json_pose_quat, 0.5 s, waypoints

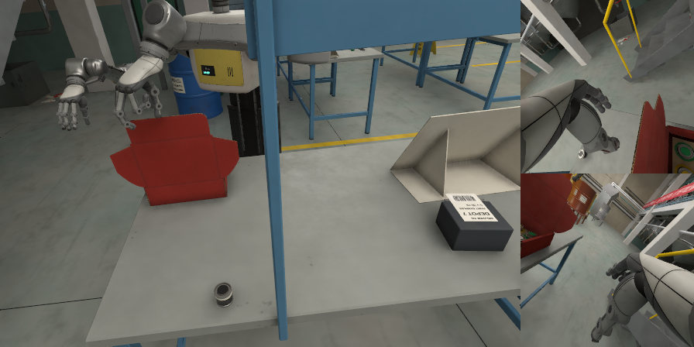R 497 -404 1001, 23 13 -97, 84 48 26, 104, tips 9 -10 133, 25 110 136, 6 112 135, -12 113 132. L 622 110 1139, -2 -3 -100, -98 22 1, 60, tips 12 -13 134, 26 -89 135, 7 -89 136, -11 -43 71. Base. Camera 1114 727 1409, -73 -43 -54, -46 88 -8
{"right": {"position": [0.497, -0.404, 1.001], "rotation": [0.066, 0.498, 0.857, 0.113], "gripper": 0.104, "thumb": [0.009, -0.010, 0.133], "index": [0.025, 0.110, 0.136], "middle": [0.006, 0.112, 0.135], "ring": [-0.012, 0.113, 0.132]}, "left": {"position": [0.622, 0.110, 1.139], "rotation": [0.016, 0.625, -0.781, 0.006], "gripper": 0.060, "thumb": [0.012, -0.013, 0.134], "index": [0.026, -0.089, 0.135], "middle": [0.007, -0.089, 0.136], "ring": [-0.011, -0.043, 0.071]}, "base": [0.000, 0.000, 0.000]}

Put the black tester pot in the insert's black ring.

{"right": {"position": [0.497, -0.404, 1.002], "rotation": [0.067, 0.498, 0.857, 0.113], "index": [0.025, 0.112, 0.135]}, "left": {"position": [0.714, 0.238, 1.028], "rotation": [0.009, 0.627, -0.779, 0.005], "thumb": [0.012, -0.012, 0.134], "ring": [-0.011, -0.043, 0.072]}}
